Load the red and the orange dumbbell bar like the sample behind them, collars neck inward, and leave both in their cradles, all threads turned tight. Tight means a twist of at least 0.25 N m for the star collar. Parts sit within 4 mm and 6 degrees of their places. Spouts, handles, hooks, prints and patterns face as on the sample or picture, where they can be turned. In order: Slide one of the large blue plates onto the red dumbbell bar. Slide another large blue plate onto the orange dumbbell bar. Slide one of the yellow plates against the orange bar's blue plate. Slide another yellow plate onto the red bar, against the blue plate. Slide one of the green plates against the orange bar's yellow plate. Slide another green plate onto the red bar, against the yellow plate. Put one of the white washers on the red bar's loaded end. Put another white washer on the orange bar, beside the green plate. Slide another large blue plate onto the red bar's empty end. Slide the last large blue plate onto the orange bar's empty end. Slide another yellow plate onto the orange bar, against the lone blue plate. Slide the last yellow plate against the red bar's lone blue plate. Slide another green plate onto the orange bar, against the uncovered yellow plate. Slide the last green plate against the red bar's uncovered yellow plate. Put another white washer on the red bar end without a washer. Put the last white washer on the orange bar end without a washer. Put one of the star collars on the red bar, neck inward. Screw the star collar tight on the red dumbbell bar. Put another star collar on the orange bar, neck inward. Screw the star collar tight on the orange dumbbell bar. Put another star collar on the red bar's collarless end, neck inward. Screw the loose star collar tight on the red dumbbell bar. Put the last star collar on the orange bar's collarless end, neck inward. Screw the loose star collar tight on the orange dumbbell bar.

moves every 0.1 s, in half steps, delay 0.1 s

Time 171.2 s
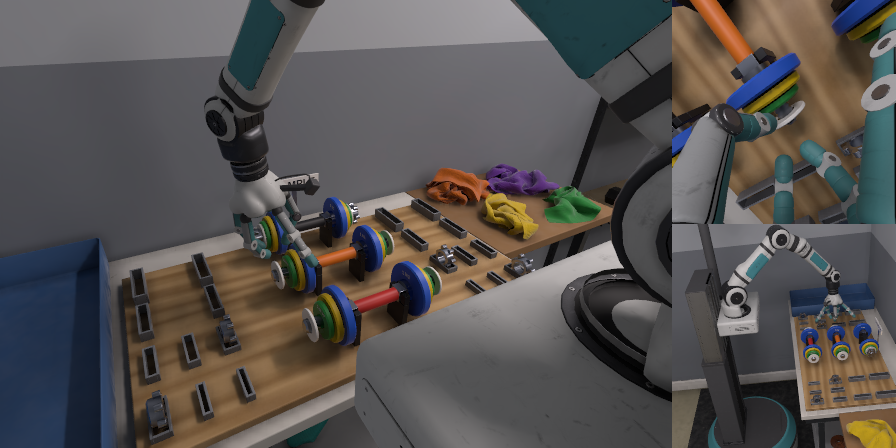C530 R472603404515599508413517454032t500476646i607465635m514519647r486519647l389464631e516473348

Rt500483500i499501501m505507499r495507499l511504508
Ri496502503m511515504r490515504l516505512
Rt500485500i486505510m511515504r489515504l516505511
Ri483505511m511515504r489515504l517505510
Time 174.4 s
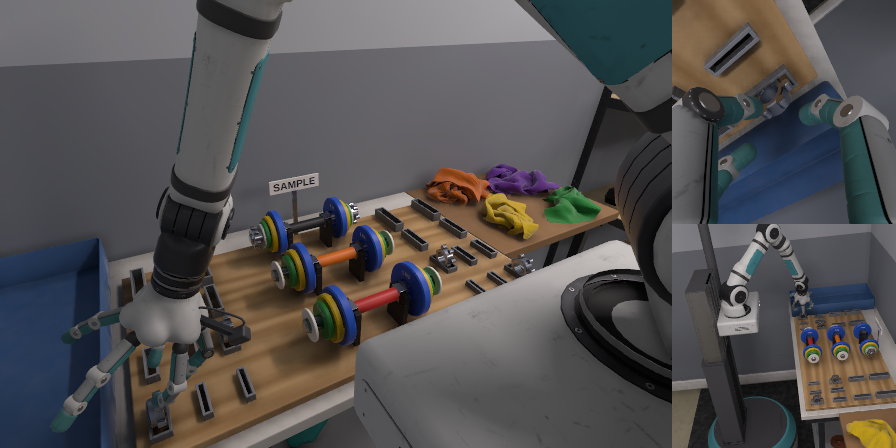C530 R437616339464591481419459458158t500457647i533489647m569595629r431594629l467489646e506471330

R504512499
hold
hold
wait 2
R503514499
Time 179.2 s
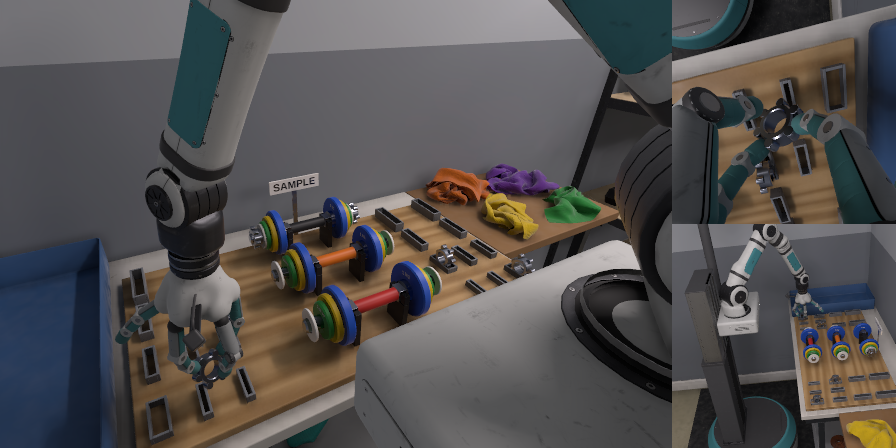C530 R455613349495600498426498567158t500457647i522495650m569595629r431594629l478495650e509467328

R529500515512568483500
R530500518514568483500
R530500518517570484500
R532500518521572486500
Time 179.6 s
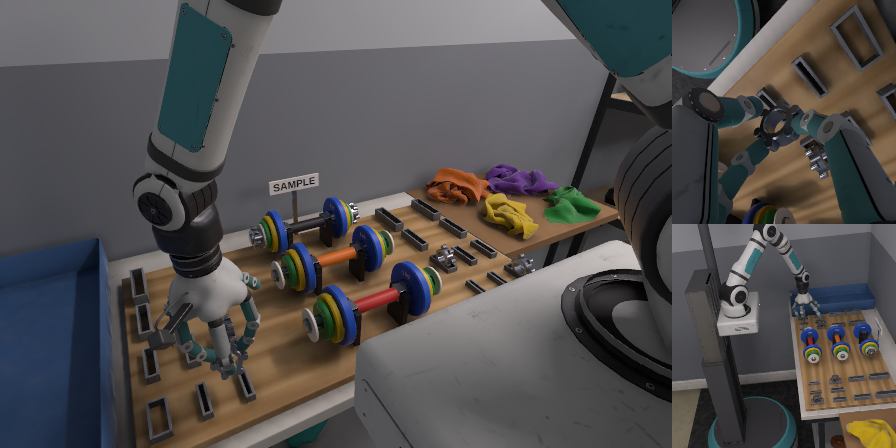C530 R461613353509599505468498595158t500457647i522495650m569595629r431594629l478494650e508468327

R534500519525574487500
R536502520529576488500
R537502522533578489500
R541502523536578490500
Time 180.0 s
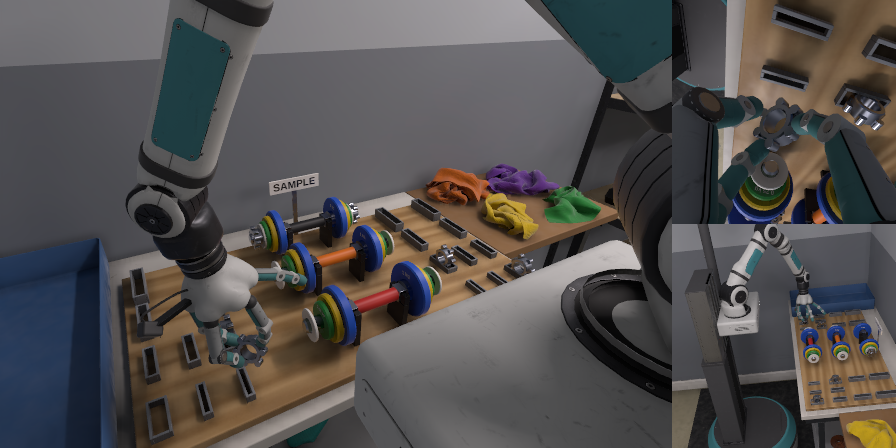C530 R469613358525596513522481596158t500457647i522495650m569595629r431594629l478494650e505470328

R546502527540576493500
R549504530544574495500
R544506526537558497500
R534510519526538498500
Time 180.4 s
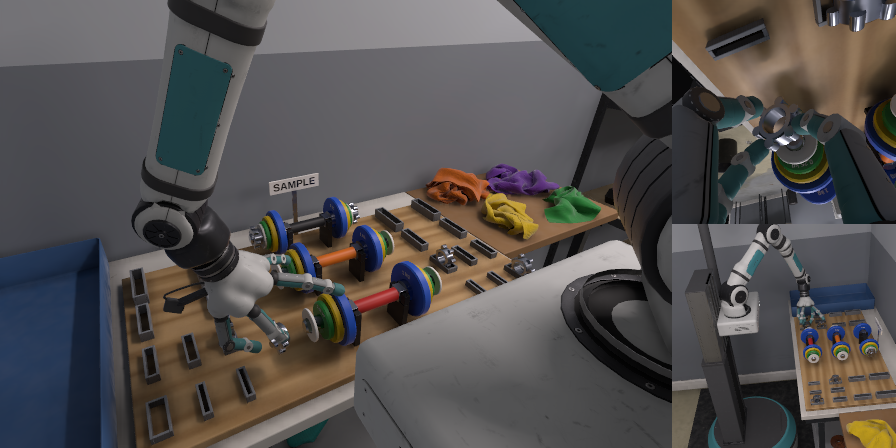C530 R479613364541589522567455559158t500457647i522495650m569595629r431594629l478494650e503473329

R520508508513518500500
R508502502504506499500
hold
hold
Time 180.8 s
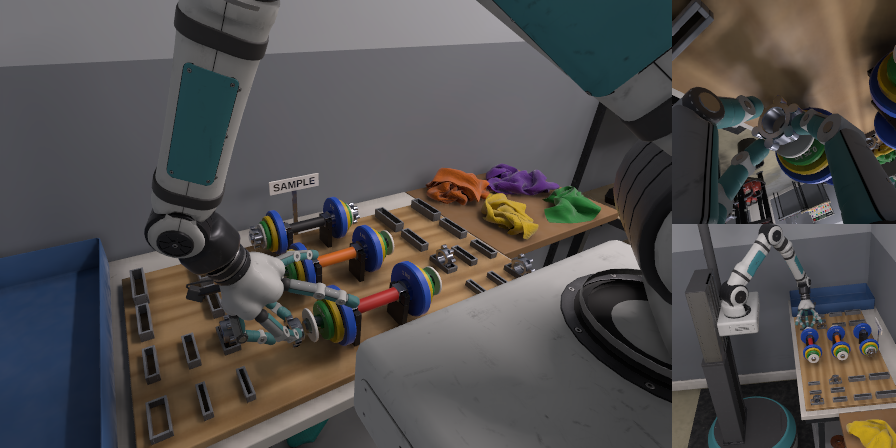C530 R483614367546585524576448540158t500457647i522495650m569595629r431594629l478494650e502475331

R505502506485498493500
R507502511474498488500
R508502509482500490500
R509500505
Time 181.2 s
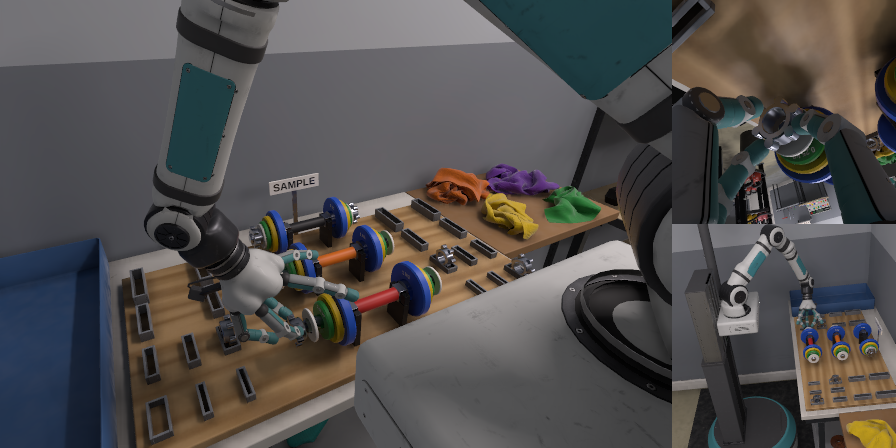C530 R484615368550585516573448545158t500457647i522495650m569595629r431594629l478494650e501477334

R510500503
R510500503
R508500500503500503500
R507500498507500504500
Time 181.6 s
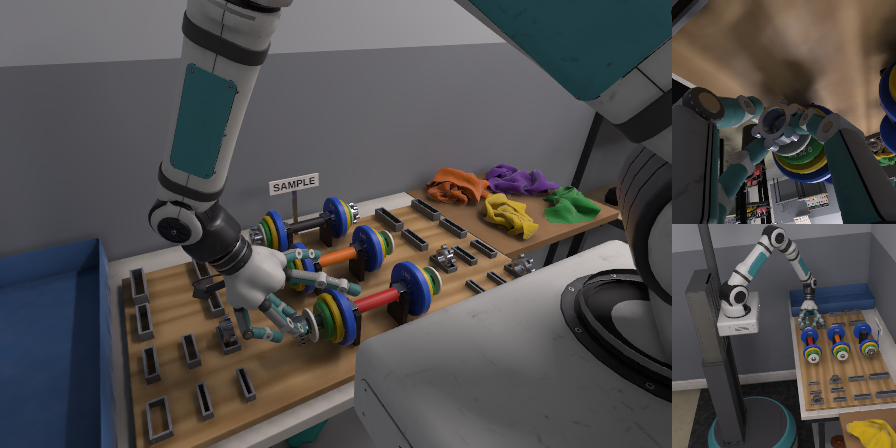C530 R485615369552585514572448546158t500457647i522494650m569595629r431594629l478493650e502477335

R508500494516500509500
R511500491526500512500
R512502489529500515500
R509502490527500515500
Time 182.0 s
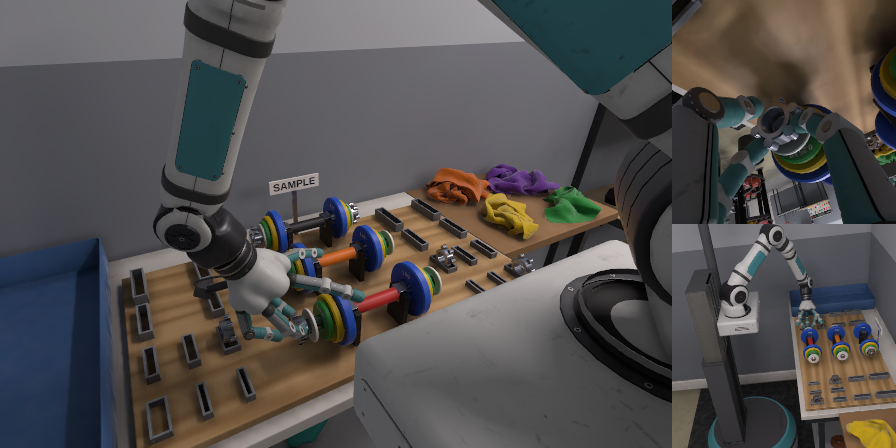C530 R486614368546585524575448541158t500457647i522493650m569595629r431594629l478493650e503474332

R505502491516500509500
R498502493
R494502494
R494500494
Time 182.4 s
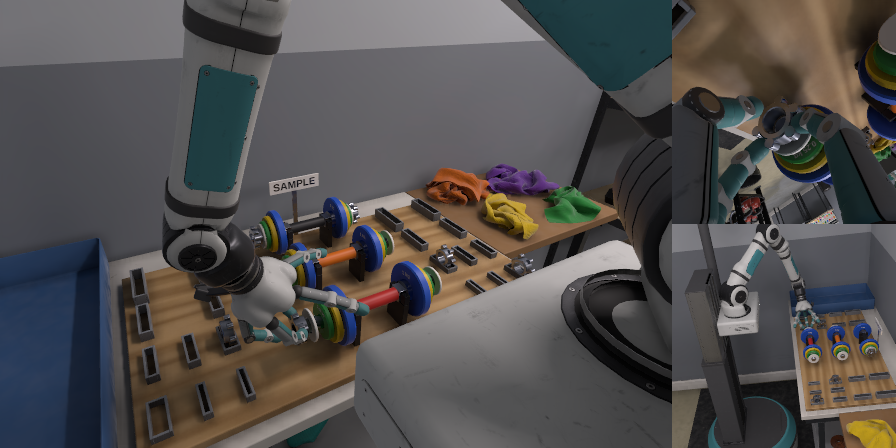C530 R486615367540585535579449534158t500457647i522495650m569595629r431594629l478494650e503472328

hold
hold
Ri507497500l492497501
Ri512496502l488496502
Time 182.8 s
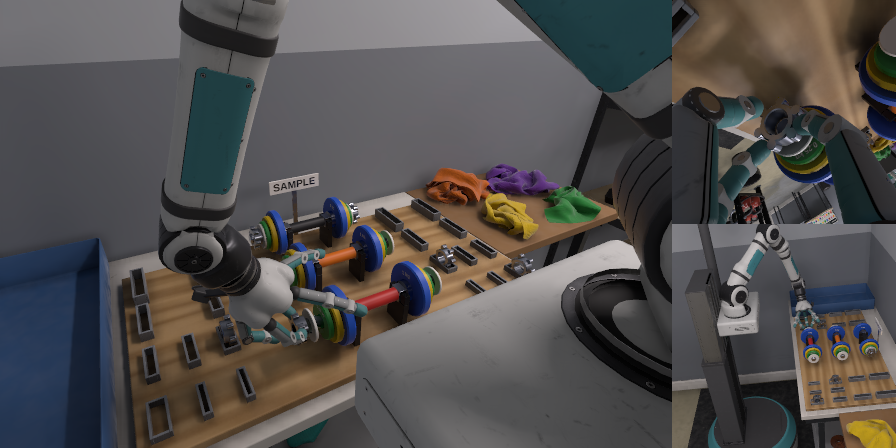C530 R485615367541585535579448534158t500457647i523497650m569595629r431594629l478496650e503473328

Ri518494504l482494505
R501502498i518494504l482494504
Ri518492502l482493503
Ri513493500l488494500
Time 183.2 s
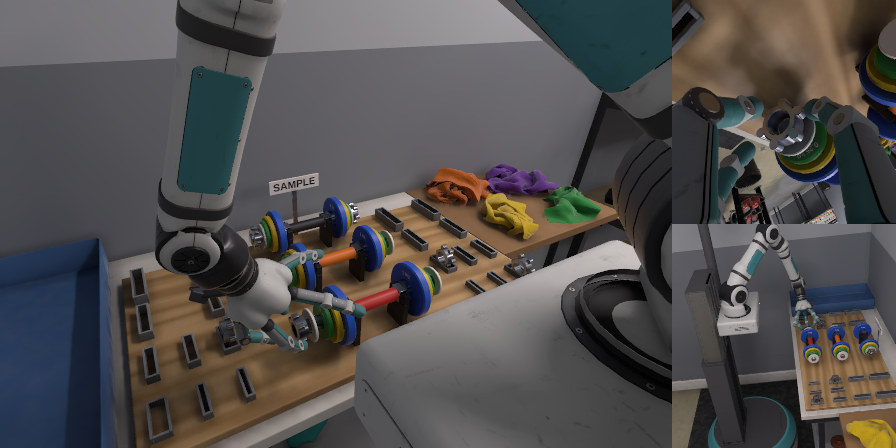C530 R485615366540585535579449534158t500457647i541490654m569595629r431594629l460489654e503473327

Ri511494499l490495499
Ri511495498l491496498
Ri511495498l490496498
Ri512495498l489496498
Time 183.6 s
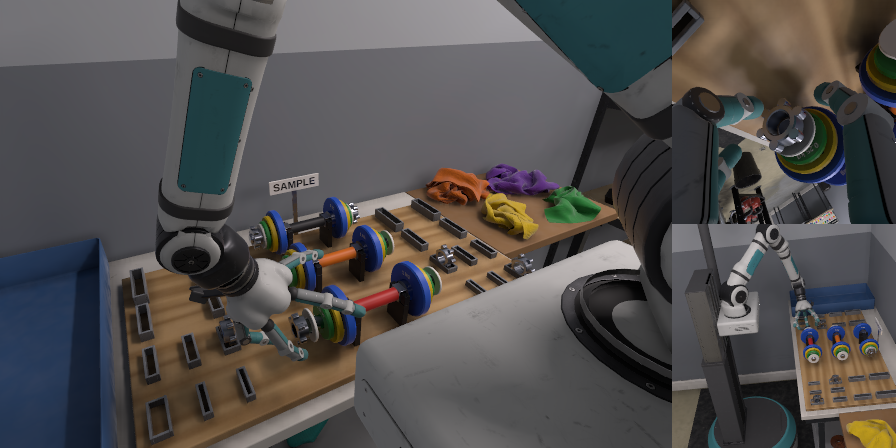C530 R485615366540585535579449534158t500457647i554483653m569595629r431594629l448484653e503473327

Ri513495497l488496498
Rt500501500i512496497l488496497
R504500499497500501500i512496496l488496497
R515500500482500505500t500502499i511497496l488496496
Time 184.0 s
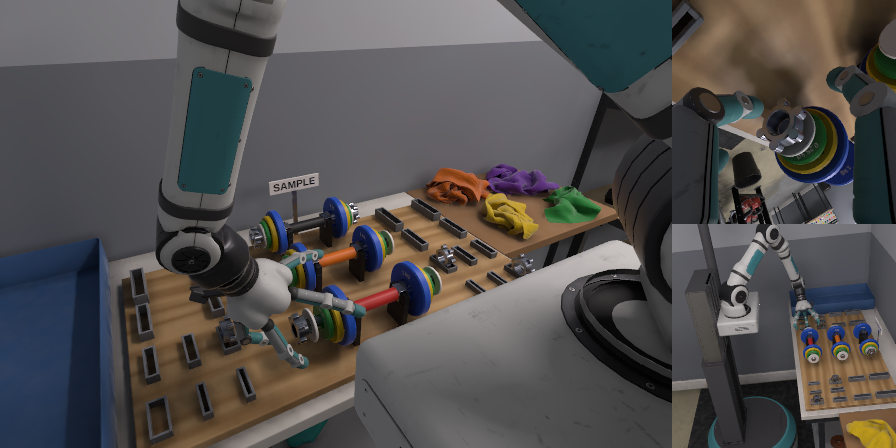C530 R485615366540585534579449534158t500458647i568478650m569595629r431594629l435479651e503473327

R527500500467500506500l489496496
R536496492475498505500t500502499
R536492484
R536490484498500499500
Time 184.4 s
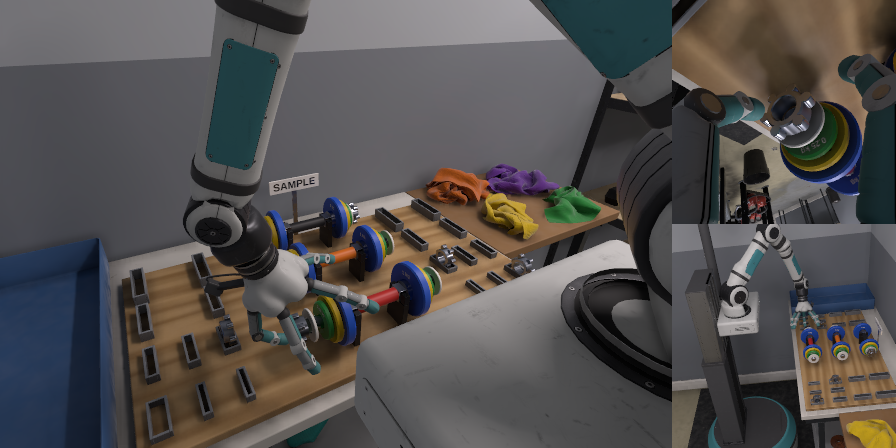C530 R490614365537591520580458543158t500460646i577475647m569595629r431594629l423475647e508469331

R536492492t500501499
R530498503t500501499
R524502512
R512504514
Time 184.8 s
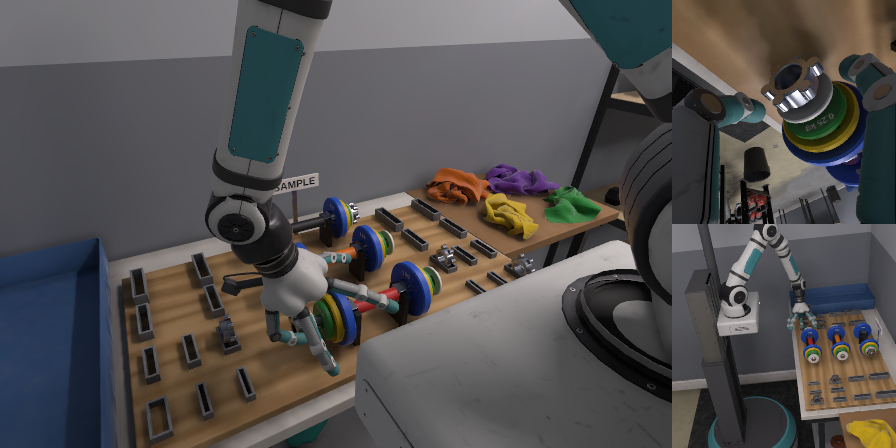C530 R497613364537591519580458543158t500461645i578475646m569595629r431594629l422475646e512466331

R500506513
R498506508
R501502503
hold
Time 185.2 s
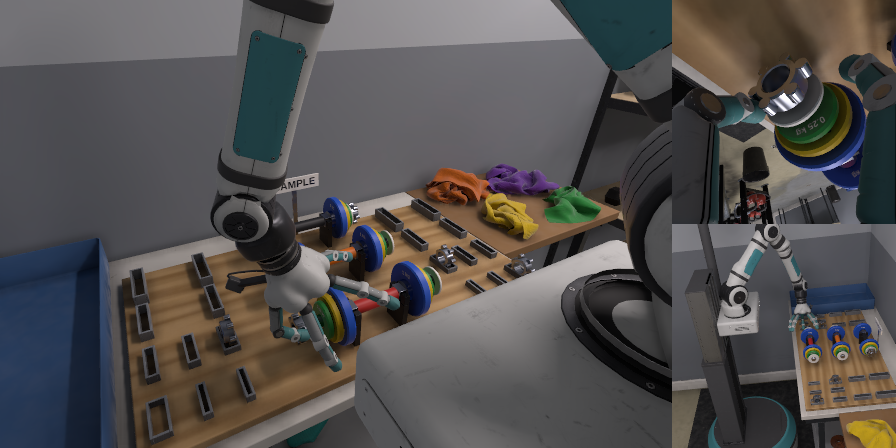C530 R497613366537591519580458543158t500461644i578475646m569595629r431594629l422475646e512466332

hold
R502522494
R499542496
R491546514t500499500
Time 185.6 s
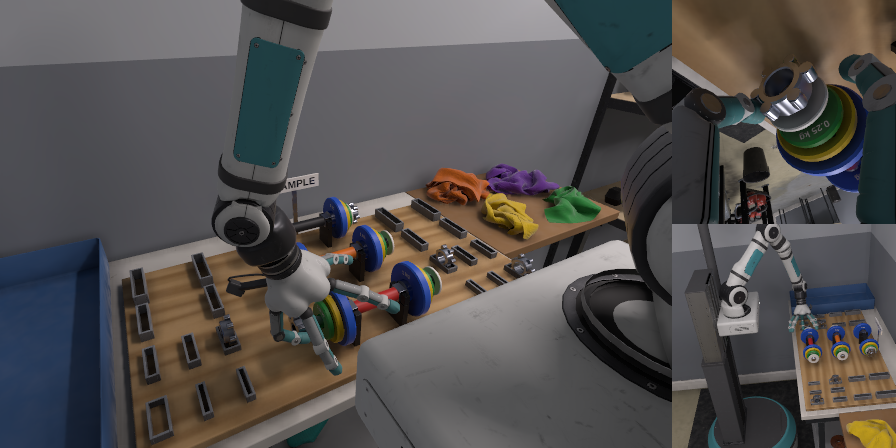C530 R497616366537591519580458543158t500462644i578475646m569595629r431594629l422474646e511467333

R482538536
R476516551
R471490558t500500499
R480464544t500503499
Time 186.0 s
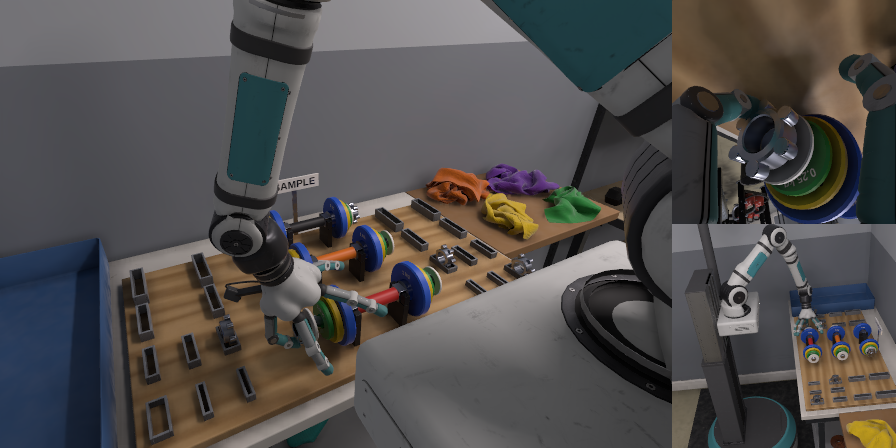C530 R493622374538590519580457543158t500456646i578475646m569595629r431594629l422474646e506475338

R494450519
R512450489t500503499
R526460464
R536486446
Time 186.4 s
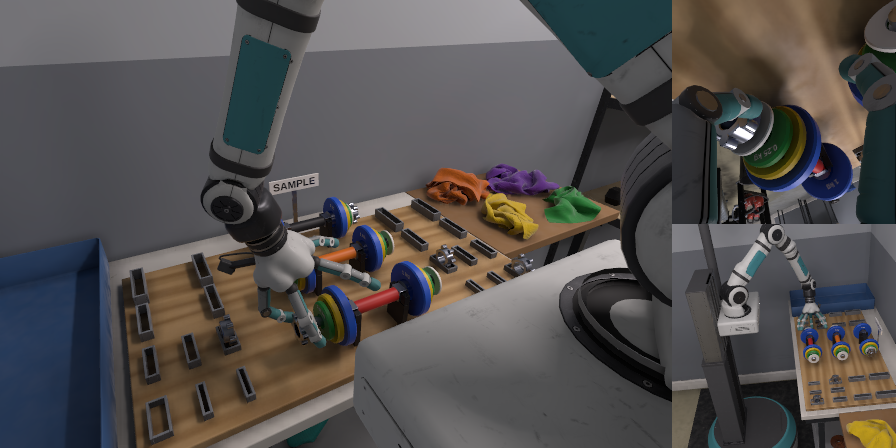C530 R491612377537591520581458542158t500457645i578475646m569595629r431594629l422474646e511470337

R544514438t500500501
R535540456
R519556481
R499554510
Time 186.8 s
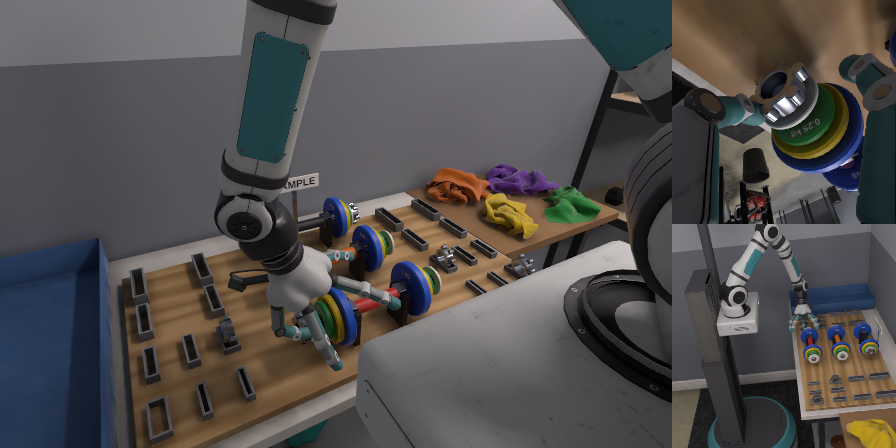C530 R498615367537591520580458542158t500462643i578475646m569595629r431594629l422474646e512467333

R485542535
R475518553t500499500
R474494557
R481466542
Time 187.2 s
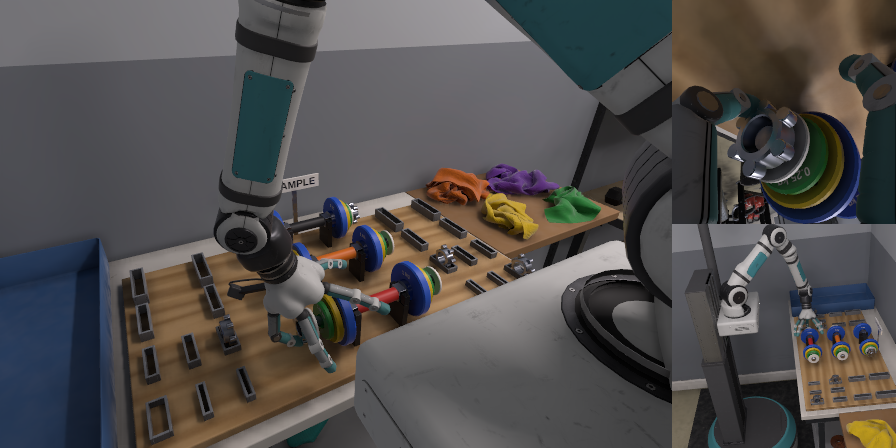C530 R494622375538591519580458543158t500455646i578475646m569595629r431594629l422474646e507474339

R494450519
R512452489
R526462462t500502500
R536486446t500502500
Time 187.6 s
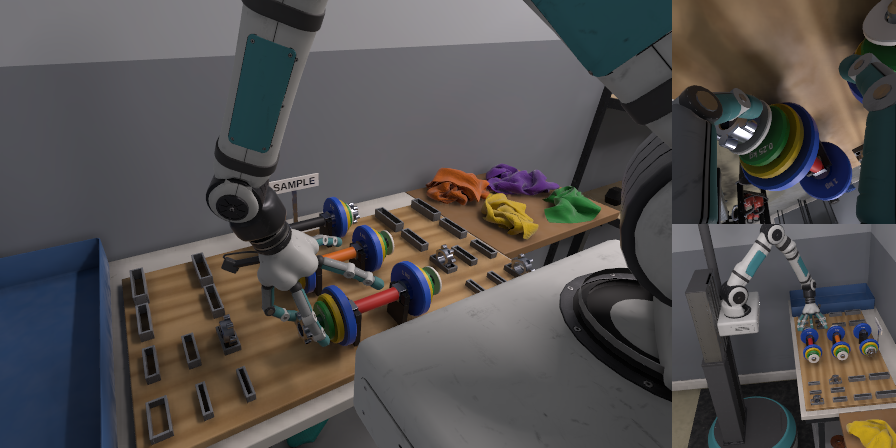C530 R493612378536591520581458542158t500458645i578475646m569595629r431594629l422474646e511470338

R544514438
R533542454
R519558481
R501556511t500497501
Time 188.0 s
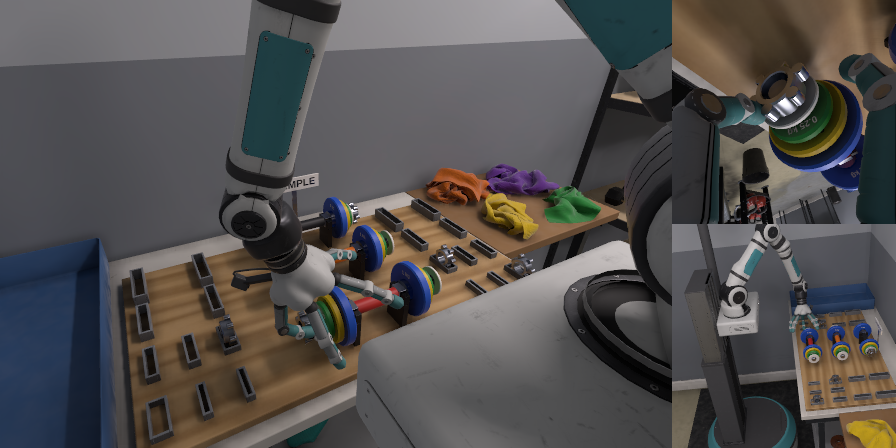C530 R499615367537591520580458542158t500462644i578475646m569595629r431594629l422474646e512466334

R485544535t500497501
R475518553
R474492557
R483466543
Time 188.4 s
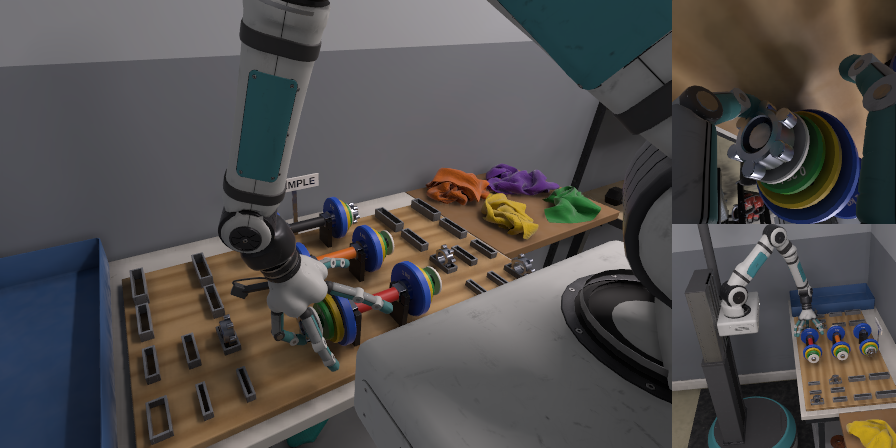C530 R495622375538591519580458543158t500455646i578475646m569595629r431594629l422474646e507474339

R494452519t500502499
R510452488
R526462464
R536486446
